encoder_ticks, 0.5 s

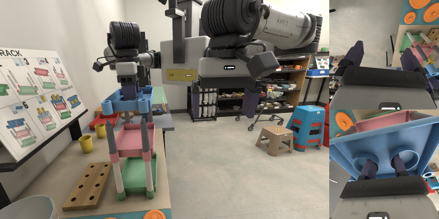R joints 92 -6 -78 56 85 -101 115, 588 103 1166, 0 0 -100, -80 -59 0, 44. L joints 102 50 -96 76 97 -95 55, 604 386 1172, 0 0 -100, 48 -88 0, 94. Torso joints 402. Base. Camera 910 460 1280, -77 -55 -33, -57 82 -4
3098,1982,1158,2684,3018,901,3357,44,3211,2612,954,2913,3151,970,2670,94,402,0,0,2048

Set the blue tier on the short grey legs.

3098,1983,1160,2684,3019,902,3356,33,3211,2610,953,2911,3151,969,2670,94,402,1,-1,2046
